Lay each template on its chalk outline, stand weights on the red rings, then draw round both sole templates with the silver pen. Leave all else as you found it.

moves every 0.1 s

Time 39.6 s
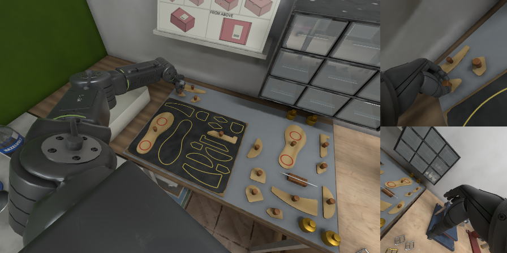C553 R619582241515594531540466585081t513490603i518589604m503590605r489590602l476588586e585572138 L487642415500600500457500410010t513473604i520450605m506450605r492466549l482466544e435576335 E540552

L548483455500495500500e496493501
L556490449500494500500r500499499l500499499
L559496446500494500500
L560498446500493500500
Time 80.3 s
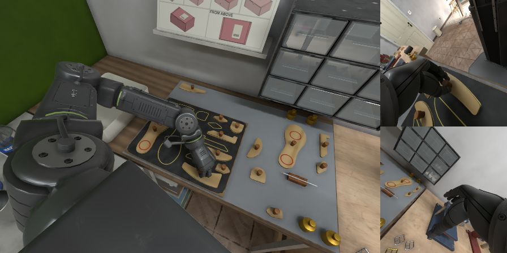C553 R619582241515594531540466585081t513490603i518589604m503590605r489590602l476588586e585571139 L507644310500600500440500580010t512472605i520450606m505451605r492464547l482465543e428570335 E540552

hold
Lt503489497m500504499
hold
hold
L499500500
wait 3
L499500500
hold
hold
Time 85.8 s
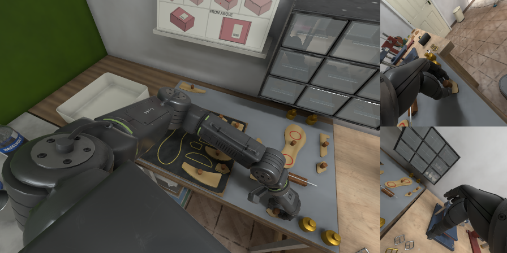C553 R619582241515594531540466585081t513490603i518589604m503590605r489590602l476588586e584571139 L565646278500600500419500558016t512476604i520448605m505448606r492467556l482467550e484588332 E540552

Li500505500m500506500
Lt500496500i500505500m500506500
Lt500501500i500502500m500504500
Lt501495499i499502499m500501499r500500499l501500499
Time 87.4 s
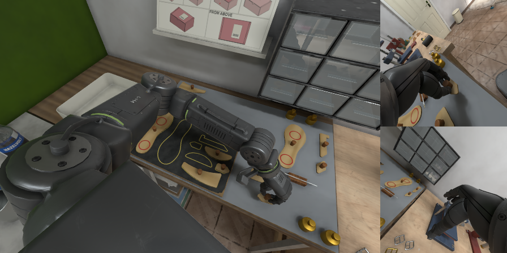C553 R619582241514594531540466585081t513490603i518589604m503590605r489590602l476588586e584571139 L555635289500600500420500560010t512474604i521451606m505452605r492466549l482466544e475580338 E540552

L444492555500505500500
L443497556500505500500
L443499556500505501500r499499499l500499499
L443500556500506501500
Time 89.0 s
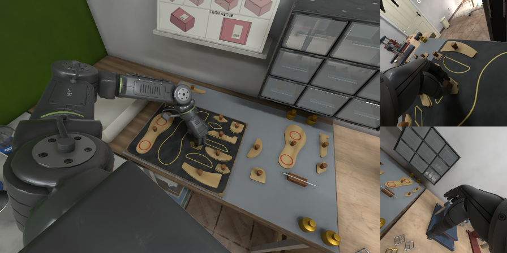C553 R619582241515594531540466585081t513490603i518589604m503590605r489590602l476588586e585571138 L505644340501600500430501571010t512474604i521451605m505452605r491463547l482465542e428569335 E540552

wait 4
Lt501495499i499503499m500501500
Lt499500500i500501500m500500501
Lt500501500i500499500m500499500
Lt500502500i500498500m500498500
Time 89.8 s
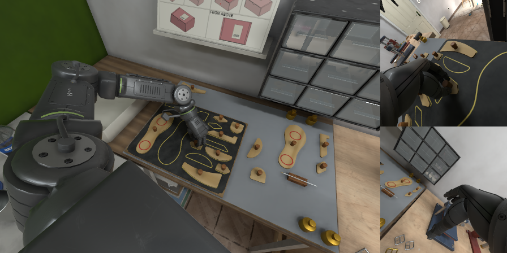C553 R619582241515594531540466585081t513490603i518589604m503590605r489590602l476588586e585571139 L505645340501600500430500571012t512476604i521450606m505451606r491463547l482465542e428570335 E540552

Lt500502500i500498500m500498499
Lt500503500i500497500m500497500
Lt501508500i500490500m500489500r500502502l500501503
Lt501506500r500501503
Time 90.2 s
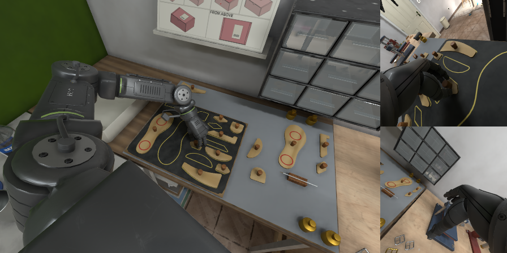C553 R619582241515594531540466585081t513490603i518589604m503590605r489590602l476588586e585571138 L505645340501600500430500571025t512481604i521443606m505444605r491465548l482465544e428570335 E540552

Lt501503500i499494500r500502505l501502505
Lr500501503l500501502
Lr500500502l500500501
Lr500500502l500500501
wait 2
L499498499r500500502l501500501
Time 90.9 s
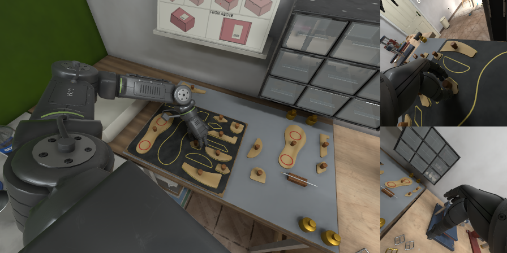C553 R619582241515594531540466585081t513490603i518589604m503590605r489590602l476588586e585571138 L505645340501600500430500571030t513482604i520440606m505439605r492466553l482467548e428570335 E540552

L499495499l501500501
L499490500l500500501
L500483500r500501501l500500501
L510479494l500500501
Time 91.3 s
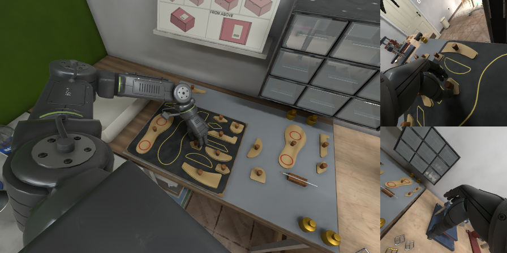C553 R619582241515594531540466585081t513490603i518589604m503590605r489590602l476588586e585571138 L505642340501600500430500571030t513482604i520440606m505439605r492466555l482467549e427569334 E540552

L529478483
L550482471e533503514
L566489463
L574495459500500501500
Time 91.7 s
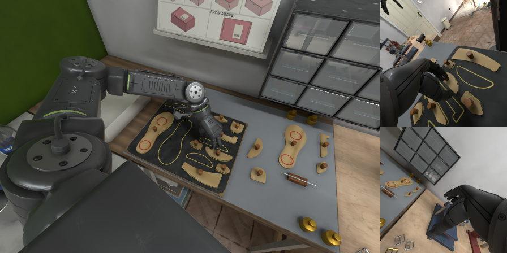C553 R619582241515594531540466585081t513490603i518589604m503590605r489590602l476588586e585571139 L518636333500600500430500571030t513482604i520440606m505439605r492467556l482467550e435569338 E540552

L578498456
L578499456e573511509
L577501456
L569507460
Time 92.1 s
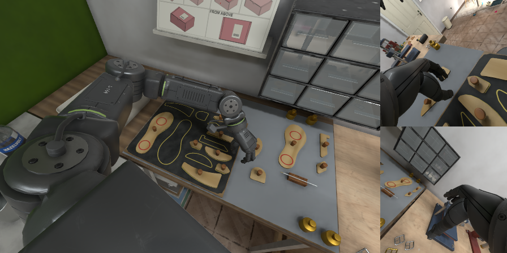C553 R619582241515594531540466585081t513490603i518589604m503590605r489590602l476588586e584571138 L544635318499600500430499571030t513482604i520440606m505439605r492467556l482467550e459573341 E540552

L555515468
L536518478
L518513489
hold
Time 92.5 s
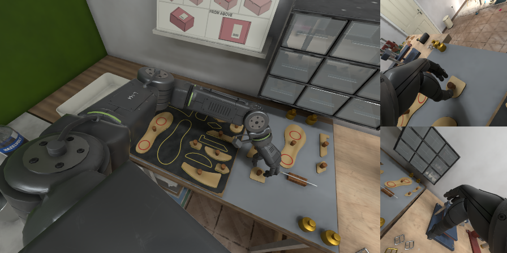C553 R619582241515594531540466585081t513490603i518589604m503590605r489590602l476588586e584571139 L559640310499600500430499571030t513482604i520440606m505439605r492467556l482467550e474577339 E540552

hold
hold
hold
L499506500t500497500i500504500m500503500
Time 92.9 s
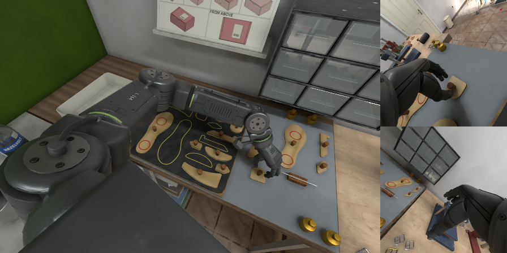C553 R619582241515594531540466585081t513490603i518589604m503590605r489590602l476588586e584571138 L560641310500600500430500571030t513482604i520440606m505439605r492467556l482467550e475578339 E540552

L499512500t500495500i500506500m500505500
L498515500i500506500m500505500
L498512500t500496500i500507500m500505500
Lt500496500i500507500m500505500
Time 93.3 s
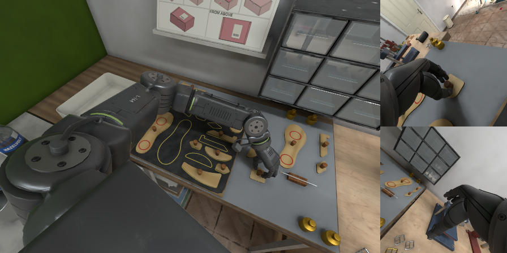C553 R619582241515594531540466585081t513490603i518589604m503590605r489590602l476588586e584571138 L560645310500600500430500571019t513477604i520447606m505445605r492467556l482467550e475580338 E540552

Li500507500m500505500
Lt500496500i500507499m500505500
L499500500t500501500i500502499m500505500
Lm500506500
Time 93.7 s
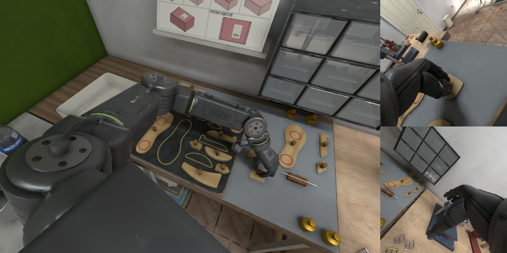C553 R619582241515594531540466585081t513490603i518589604m503590605r489590602l476588586e584571139 L560645310500600500430500571012t513476605i521452606m505451606r492467556l482467550e475580338 E540552

Lt500497499i499503499m500501499
Lt501490498i499505499m500501499r500499499l500500499
Lr500500497l500500498
Lm500502499l501500498
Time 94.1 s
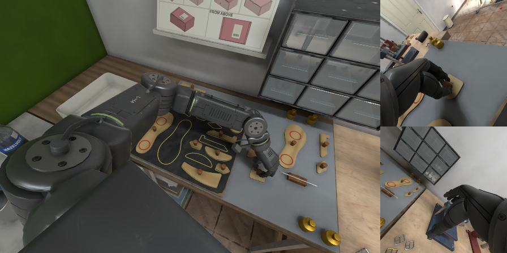C553 R619582241515594531540466585081t513490603i518589604m503590605r489590602l476588586e584571138 L560646310500600500430500571011t513475604i520453606m505451606r492466555l482467549e475580338 E540552

Lt500493498l501500498
Lr500500498l501499498
Lr500500498l500500498
L497492502500499500500
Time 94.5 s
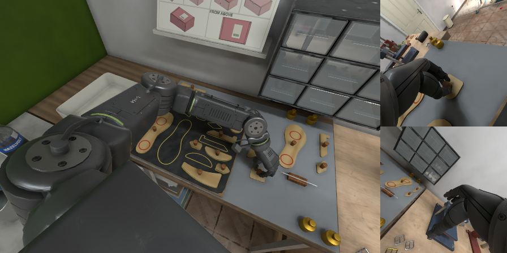C553 R619582241515594531540466585081t513490603i518589604m503590605r489590602l476588586e584571138 L560646310500600500430500571011t512475604i520453606m505451605r492466552l482466546e475580338 E540552

L493477507500498500500r500499498l500499499e491485507
L484467522500490500500e476478511
L471466541500479500500e456473513
L459475558500467500500
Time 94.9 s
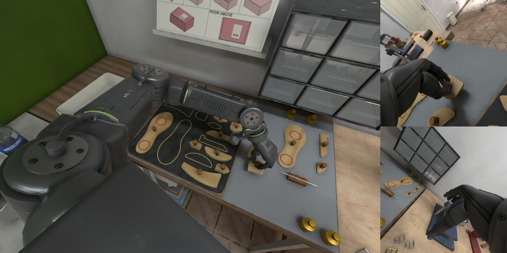C553 R619582241514594531540466585081t513490603i518589604m503590605r489590602l476588586e584571139 L556637316500600501423499564010t512475604i520453606m505451605r492466550l482465545e468575341 E540552

L451485569500458500500t502491498i499505498m500504498r500499499l500500499
L449493572500452500500i499506498r500499498
L448498573500449500500t502490498l500500499
L449500572500448500500m499504498r500499498l500500499
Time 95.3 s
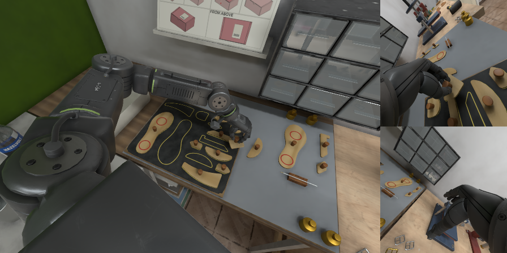C553 R619582241515594531540466585081t513490603i518589604m503590605r489590602l476588586e585571138 L540634339500600500401500517010t513475604i521453606m506451605r492465549l482465544e446569341 E540552

L449500573500448500500
L450501573500449500500e465492490
L449503574501452500500e475494492
L454510567501460501500
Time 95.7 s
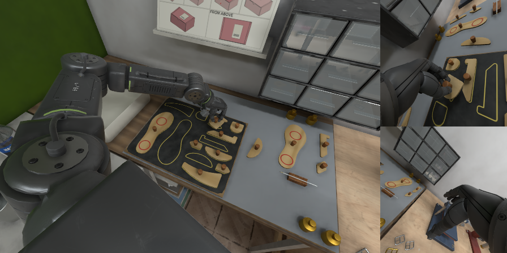C553 R619582241515594531540466585081t513490603i518589604m503590605r489590602l476588586e585571138 L523634364500600499409500459010t513474605i521453606m505452605r492464547l482465543e433566338 E540552

L461520556501470501500
L473526538501481501500
L485524520
L495518507
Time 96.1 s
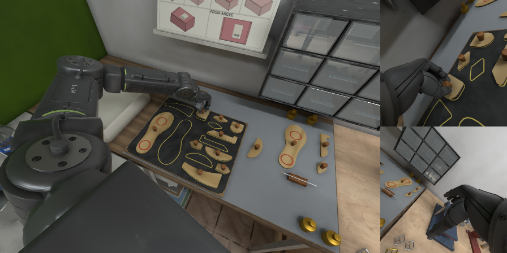C553 R619582241515594531540466585081t513490603i518589604m503590605r489590602l476588586e585571138 L513641380500600499424500435010t513474605i521453606m505452605r492464547l482465543e432568337 E540552

L499512501
L500507500t501493498i498505498m500502499
Lr500500501
L499502499500500500500l500500501
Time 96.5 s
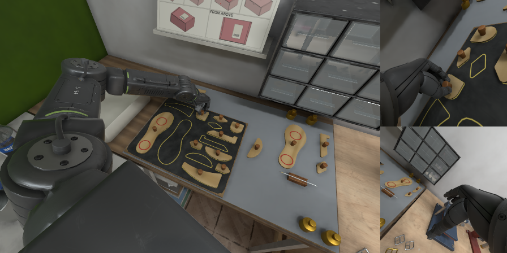C553 R619582241515594531540466585081t513490603i518589604m503590605r489590602l476588586e585571139 L513644381500600500424500435010t513475605i520453606m505451605r492464548l482465543e432569337 E540552

Lt501491498m500503499
Li499506498
Lt502490497r500500499l500500499
L499500500
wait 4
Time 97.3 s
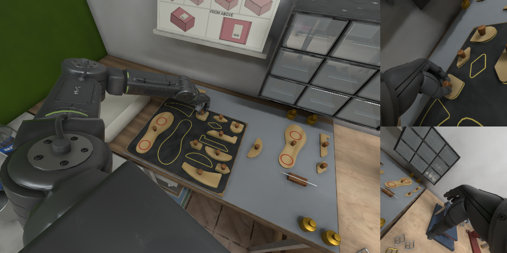C553 R619582241515594531540466585081t513490603i518589604m503590605r489590602l476588586e585571139 L513644381500600500424500435010t513474604i521453606m505451605r492464547l481465543e432569337 E540552

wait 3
Lt501491498
Lt500496499i499503499m500502499
L499501499t500501500i500499500m500499500
hold
Lt500501500i500498500m500498500
L500500499t500502500i500498500m500498500
Lt500503500i500497500m500496500
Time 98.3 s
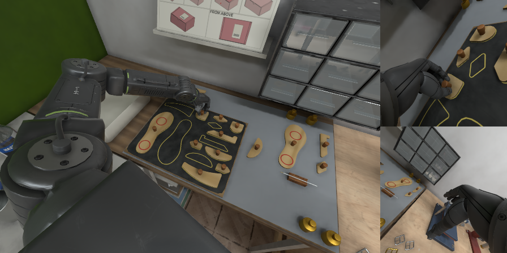C553 R619582241515594531540466585081t513490603i518589604m503590605r489590602l476588586e585571138 L512644380500600500424500435014t512476604i521450606m505449605r492464547l481465543e432569337 E540552

Lt500508500i500488500m500490500r500501503l500501503
Lt500506500i499489500
Lt500503500l501502503
Li499498499r500501505l501501504
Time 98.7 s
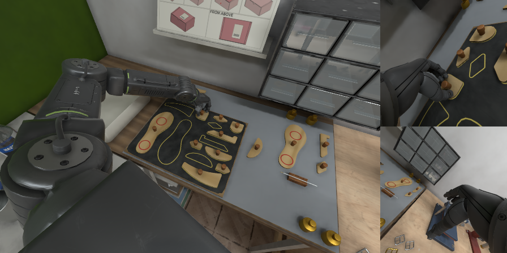C553 R619582241515594531540466585081t513490603i518589604m503590605r489590602l476588586e585571138 L513644380500600500424500435031t512483604i520439606m505440605r492465550l481467546e433570337 E540552

hold
Lr500501504
Ll500500501
Ll500500501
L499498499
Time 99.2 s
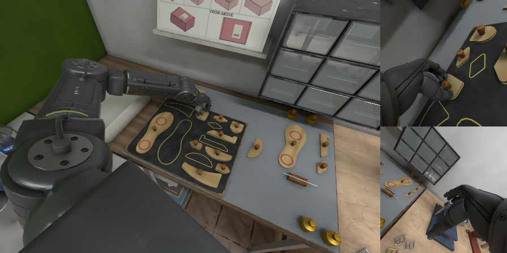C553 R619582241515594531540466585081t513490603i518589604m503590605r489590602l476588586e585571138 L513644380500600500424500435030t512482604i520440605m505439605r492467555l482467550e433570337 E540552

L499495499
L499489499
L499482499
L502471491500501500500
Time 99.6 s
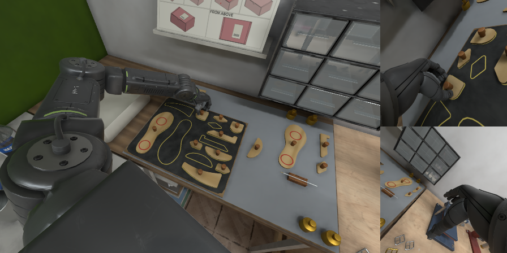C553 R619582241515594531540466585081t513490603i518589604m503590605r489590602l476588586e585571138 L513642380500600500424500435030t512482605i520440605m505439605r492467555l482467550e432568337 E540552

L505459478500502500500
L511455459500504500500
L515459441500507500500
L520468428500510500500
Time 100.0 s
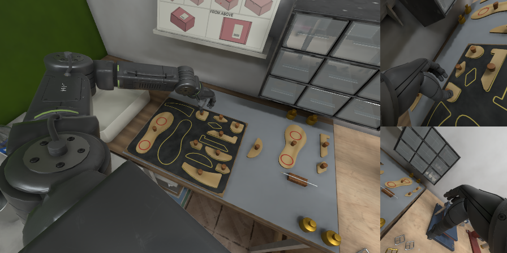C553 R619582241515594531540466585081t513490603i518589604m503590605r489590602l476588586e585571138 L516628370500600500422500438030t512482605i520440605m505439605r492467555l482467550e427564335 E540552

L522476421499512500500
L520482425499511500500
L517486433499509500500e509499505
L512491452499506500500e510500505
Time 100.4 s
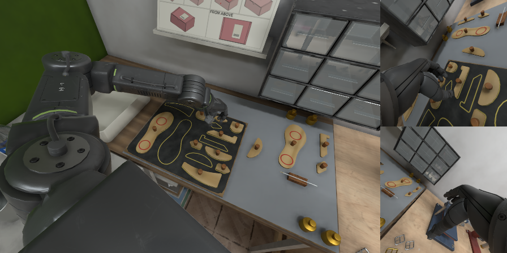C553 R619582241515594531540466585081t513490603i518589604m503590605r489590602l476588586e585571139 L522621345500600501415500448030t512482605i520440605m505439605r492467555l482467550e428564336 E540552

L507495472
hold
hold
hold
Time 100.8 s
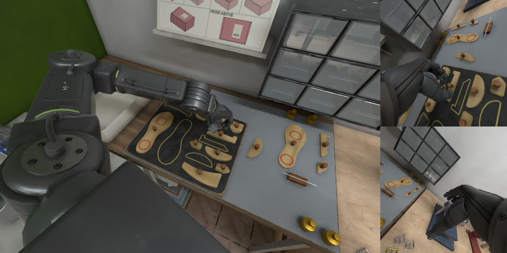C553 R619582241515594531540466585081t513490603i518589604m503590605r489590602l476588586e585571139 L524620338500600500413500450030t512482605i520440605m505439605r492467555l482467550e430564337 E540552

hold
R499497499e500497500 L499497500e499497500
R499490499e500490500 L499490500e499491500
R499481499e500481500 L499481500e499482500
R499472499e501474501 L499473499e499475500
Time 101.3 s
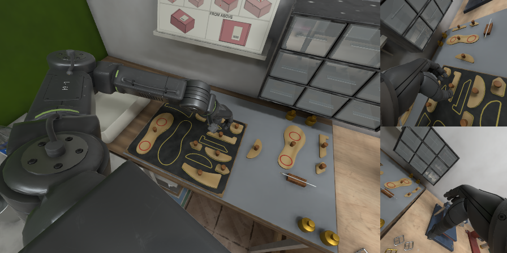C553 R619582241515594531540466585081t513490603i518589604m503590605r489590602l476588586e585571138 L524620338500600500413500450030t512482605i520440605m505439605r492467555l482467550e429564337 E540552

R499467499e502470501 L499467499e499470500
R499467499e502470501 L499467499e499470500
R499469499e502471501 L499469499e500471500
R499473499e501473500 L499473499e500473500
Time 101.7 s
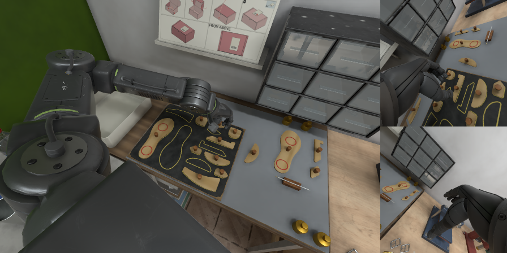C553 R619580241515594531540466585081t513490603i518589604m503590605r489590602l476588586e585571139 L524618338500600500413500450030t512482605i520440605m505439605r492467555l482467550e429564337 E540552

R499479500e499476500 L499479499e500476500
Re498483499 Le500484501
hold
R499499499
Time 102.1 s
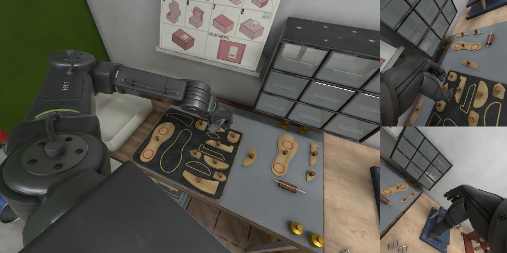C553 R619582241515594531540466585081t513490603i518589604m503590605r489590602l476588586e585571139 L524620338500600500413500450030t512482605i520440605m505439605r492467555l482467550e429564337 E540552

hold
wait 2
B500500498
L499499500 B500500489
B500500472
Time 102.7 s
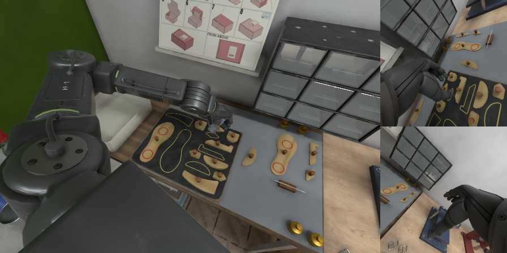C553 R619582241515594531540466585081t513490603i518589604m503590605r489590602l476588586e585571138 L524620338500600500413500450030t512482605i520440605m505439605r492467555l482467550e430564337 E540552

B501501453
B501501441
B501501436
B501500438
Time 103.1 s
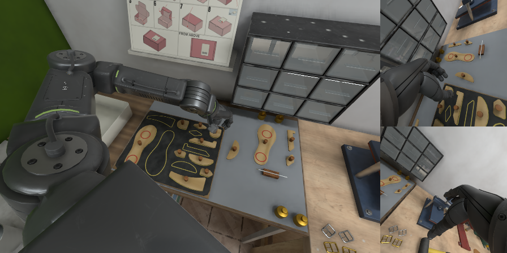C553 R619582241515594531540466585081t513490603i518589604m503590605r489590602l476588586e585571138 L524620338500600500413500450030t512482605i520440605m505439605r492467555l482467550e429564337 E540552

B501501447
R498499499 B501501463
B500500483
hold
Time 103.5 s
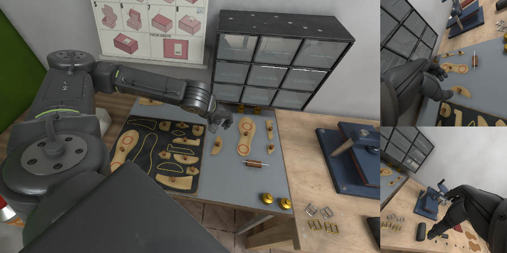C553 R619582241515594531540466585081t513490603i518589604m503590605r489590602l476588586e584571139 L524620338500600500413500450030t512482605i520440605m505439605r492467555l482467550e429564337 E540552

hold
hold
hold
L515508501500499500500
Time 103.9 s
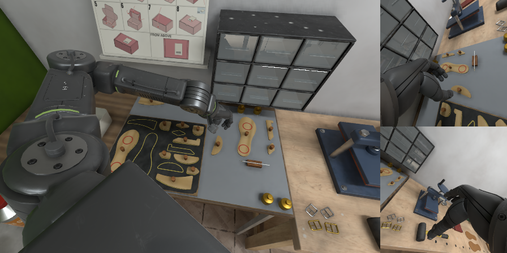C553 R619582241515594531540466585081t513490603i518589604m503590605r489590602l476588586e585571138 L524620338500600500413500450030t512482605i520440605m505439605r492467555l482467550e430564337 E540552

L533517504500498500500
L554528507500496500500
L567535509500495500500
L575538509501494499500
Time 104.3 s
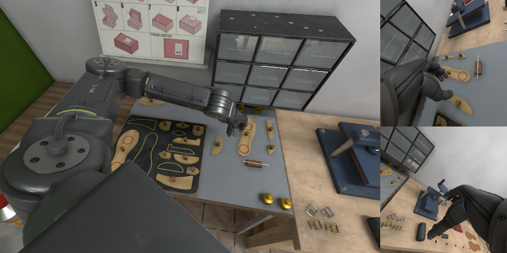C553 R619582241515594531540466585081t513490603i518589604m503590605r489590602l476588586e585571138 L542629341499600499416499446030t512482605i520440605m505439605r492467555l482467550e445571340 E540552

L577540509501493499500e581529498
L577539508501493499500
L576540508501493499500
L575541509501493499500
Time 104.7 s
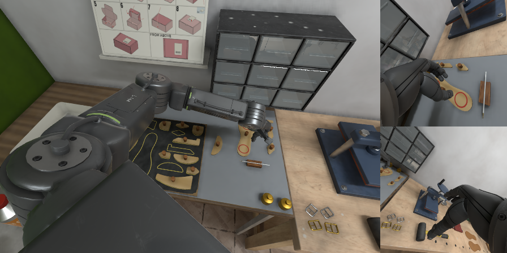C553 R619582241515594531540466585081t513490603i518589604m503590605r489590602l476588586e584571138 L568643344499600499420499440030t512482605i520440605m505439605r492467555l482467550e472580338 E540552

L572542509501494499500
L558542507501495499500
L542539505
L522526503
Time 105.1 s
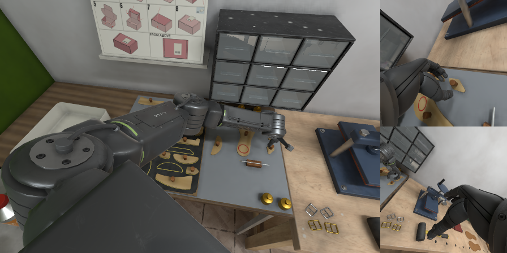C553 R618582241515594531540466585081t513490603i518589604m503590605r489590602l476588586e584571138 L587657347499600499423498436030t512482605i520440605m505439605r492467555l482467550e496587326 E540552

L508513501
L501503501501499499500
hold
hold
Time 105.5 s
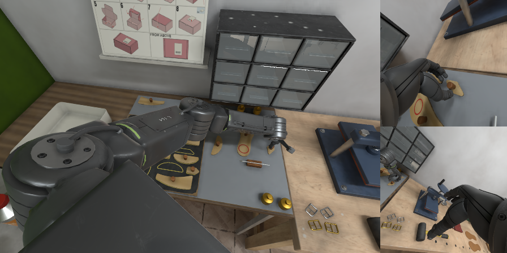C553 R618582241515594531540466585081t513490603i518589604m503590605r489590602l476588586e584571138 L589659347500600500424500435030t512482605i520440605m505439605r492467555l482467550e500589322 E540552

hold
L499506501t500495500i500504500m500505500
L498512503
L498514503500500499500t500495500m500505500
